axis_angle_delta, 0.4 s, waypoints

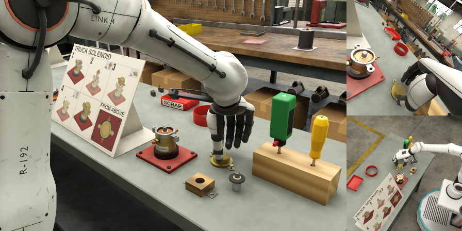R 635 -27 46, 2 1 -100, 96 27 3, 45, tips 21 33 177, 30 99 178, 5 100 178, -18 100 173, -39 103 155. Base. Camera -64 -349 499, 75 51 -42, 55 -84 -4

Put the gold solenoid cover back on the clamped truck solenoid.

position: -0.2 0.1 -2.2; thumb: 0.0 0.0 0.0; index: 0.0 0.0 0.0; middle: 0.0 0.0 0.0; ring: 0.0 0.0 0.0; little: 0.0 0.0 0.0
base: 0.0 0.0 0.0
